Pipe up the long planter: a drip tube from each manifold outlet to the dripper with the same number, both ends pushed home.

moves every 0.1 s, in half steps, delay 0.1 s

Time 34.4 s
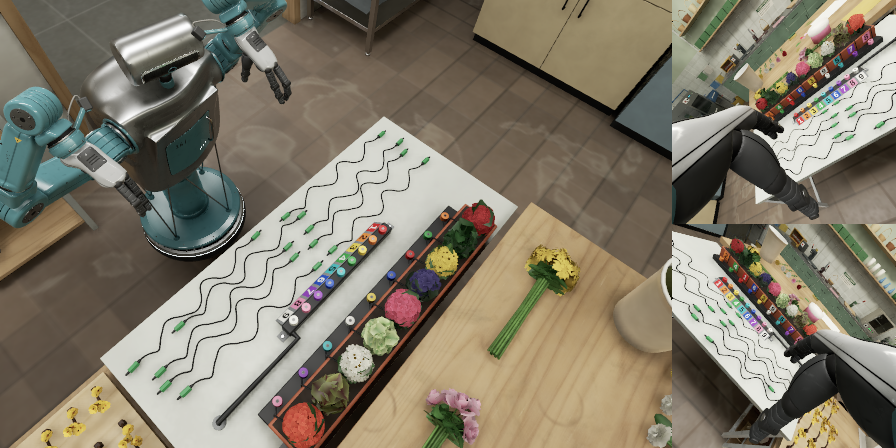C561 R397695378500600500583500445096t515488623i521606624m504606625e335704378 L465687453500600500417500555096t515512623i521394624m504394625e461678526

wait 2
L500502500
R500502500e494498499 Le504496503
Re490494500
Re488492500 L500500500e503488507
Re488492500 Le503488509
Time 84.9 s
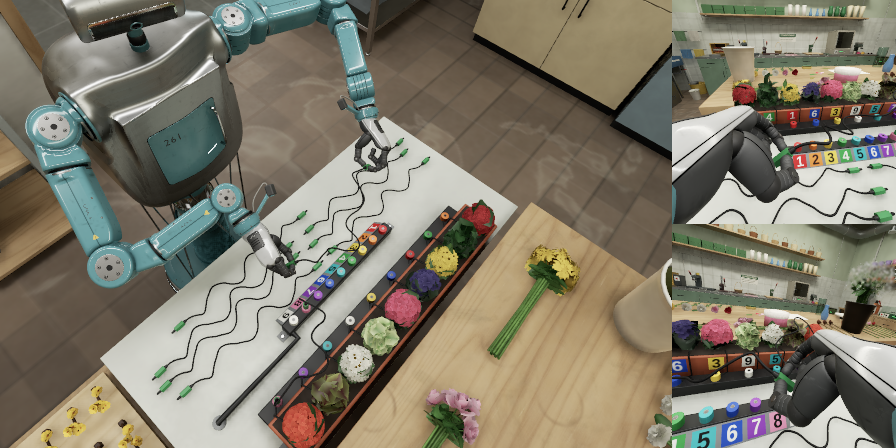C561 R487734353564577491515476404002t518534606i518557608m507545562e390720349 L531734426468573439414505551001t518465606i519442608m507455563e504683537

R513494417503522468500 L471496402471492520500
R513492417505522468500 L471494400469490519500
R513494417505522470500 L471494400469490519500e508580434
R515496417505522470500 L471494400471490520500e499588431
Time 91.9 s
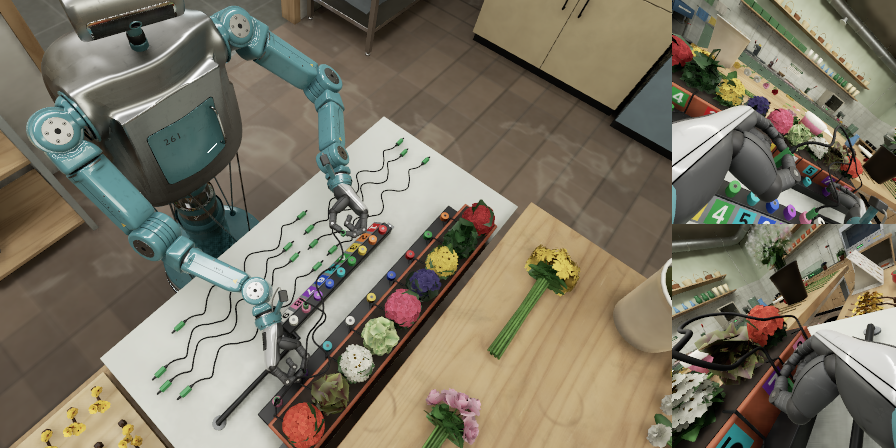C561 R495756298585531457455500411000t519538605i519553608m506543571e403732372 L515730374463519409407497537001t520465606i519443607m507455563e502724498

Rm500500497
hold
Rm500500497
hold
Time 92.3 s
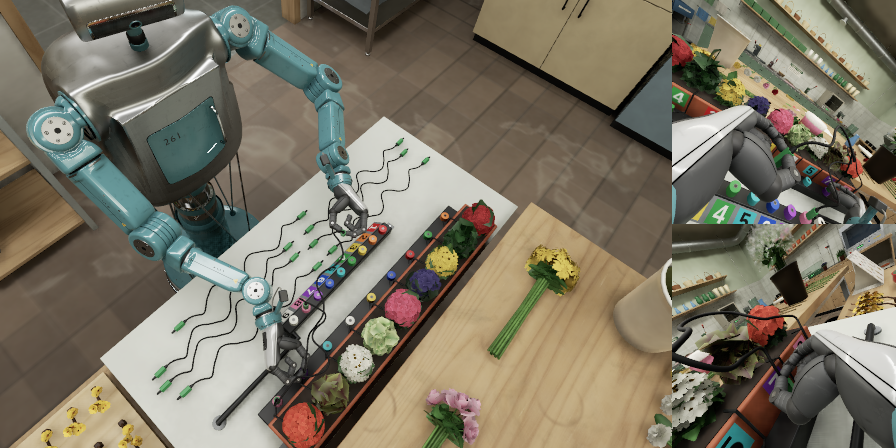C561 R495756299585531457455500411000t520538605i519553608m506543567e403732372 L515730374463519409407497537001t520465606i519443607m507455563e502724498

Rm500500497
R496522499
R498510500
R500500500m500501499
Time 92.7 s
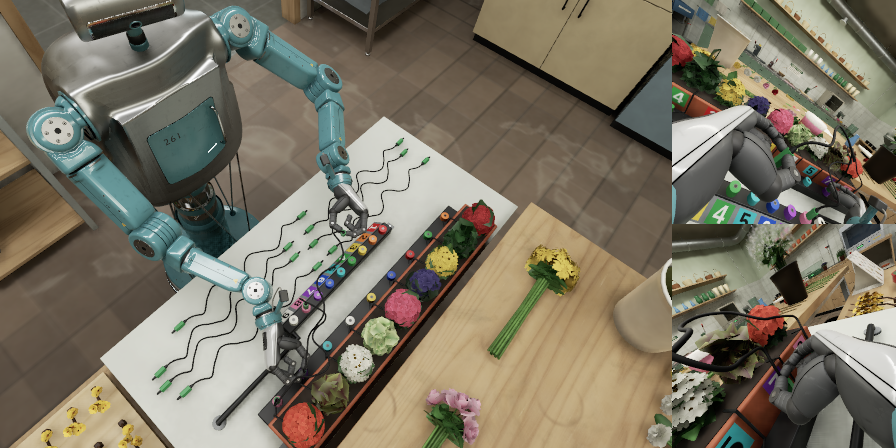C561 R495756299584532457455500411000t519538605i519553608m506543564e403732372 L515730374463519409407497537001t520465606i519443607m507455563e502724498

R500492500
R500492500
hold
Rt503524483m500501500
hold
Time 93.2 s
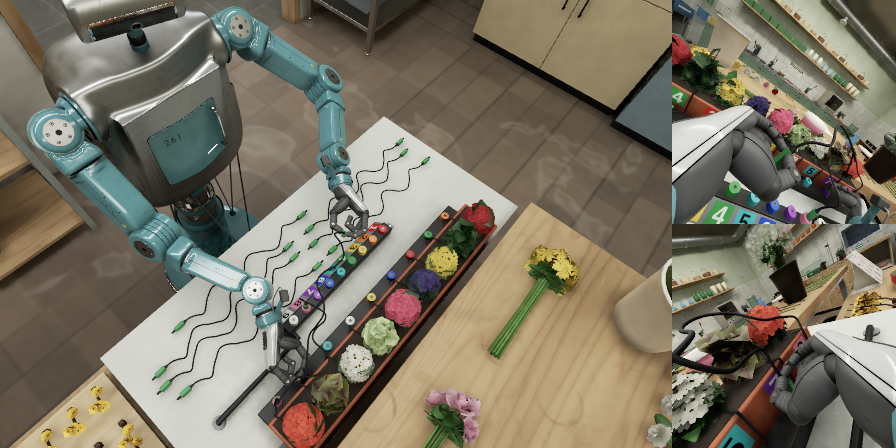C561 R495756299584533457454501411000t519539605i519552608m506544563e402733373 L515730374463519409407497537001t520465606i519443607m507455563e502724498

L498500498
Rt502517489i504484487m500500502 L488504484500504500500t499486492
R500496500t500503497i501500496m500499504 L477508466500510500500
Rt499491501i499511499m500497508 L464512444502516498500
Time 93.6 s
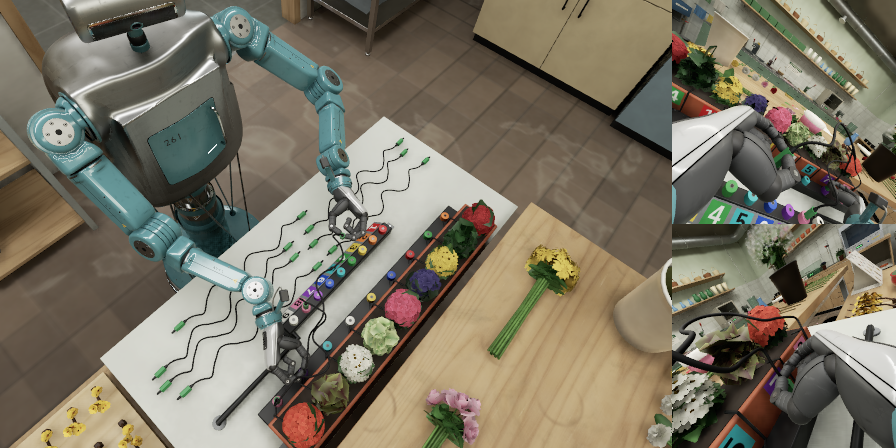C561 R495755299584532457454501411000t519539606i519553608m506545564e402733373 L514730371461519410408497539001t519465606i519443607m507455563e502724497

R498494500t499489502i498513500m500499509 L454514428502520498500
R491484503t500488503i498513501m500500507 L448518417502522498500
R485468506t500495501i499505501m500501504 L448524415502522498500
R478440511t500499499 L460538429502518498500
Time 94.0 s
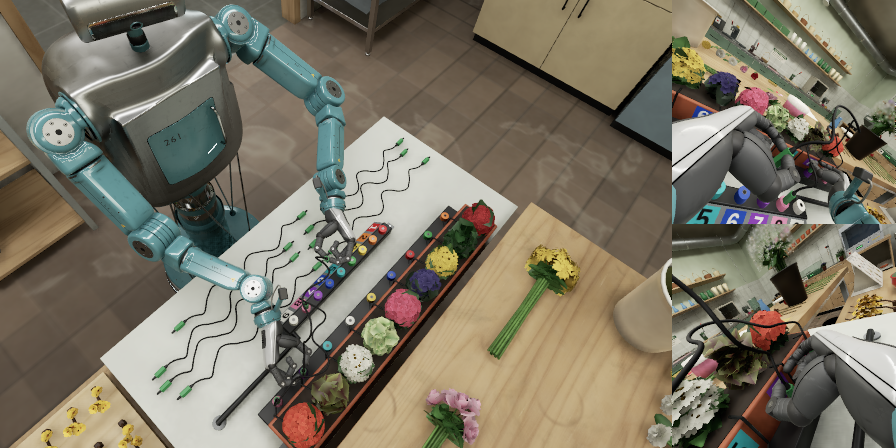C561 R494752299584532457454501411012t518528607i517566608m506543573e402733373 L503734356448521417415497552001t519465606i519443607m507455563e503722483

R472420514502500502500t500501499e468518495 L474552447502514498500
R463426519501490508500i500499500e449516478 L489562468502508500500
R458444520498476516500e434516468 L499564482
R458466520495470519500e429512463 L501558492
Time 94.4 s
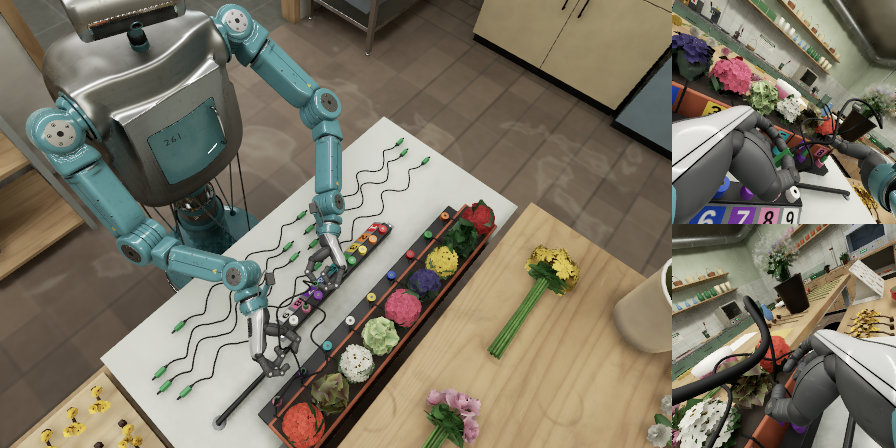C561 R487737302585536461459499409012t518528606i517566608m506544574e394737372 L499745346441522422420497560001t519465606i519443607m507455563e500719468

R460482520497468520500 L503546496
R465488519497468520500 L504526499
R465490519497466520500
R465492519497466522500
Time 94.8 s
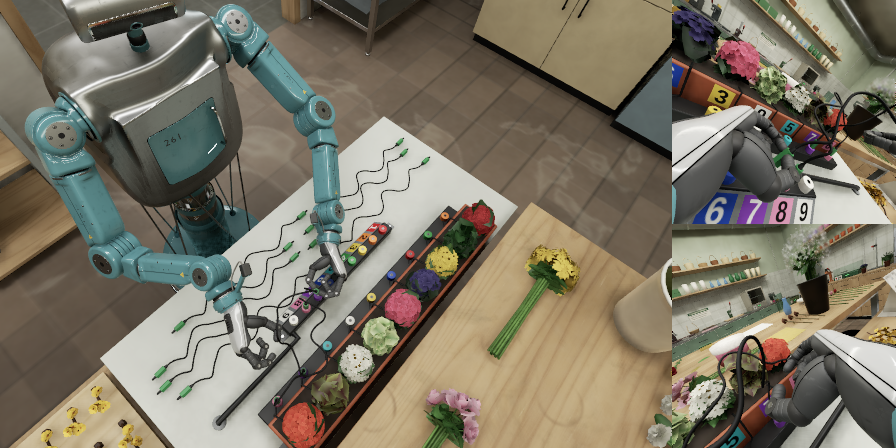C561 R479733307585548480481492402012t518528606i517566608m506544574e379738364 L499753345441522422420497560001t519465606i519443607m507455563e496722464

R465492517497468522500
R467492517497468520500 L500500500
R467490517497468520500e443460451
R467490517497468520500
